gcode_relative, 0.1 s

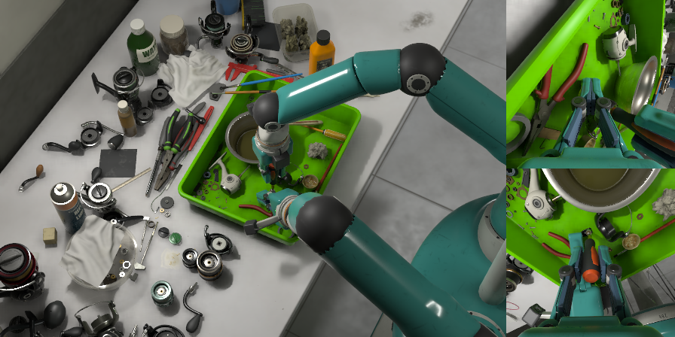R 564 -40 98, -1 -1 -100, -57 -82 1, 21. L 572 -12 24, 68 -31 -66, 50 -46 73, 0. Camera 132 734 1658, 26 -42 -87, -87 -49 -3

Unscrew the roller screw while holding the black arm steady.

T1 G91 G1 X0.5 Y0.4 Z0.0 A0.0 B-0.4 C11.3 S0.5
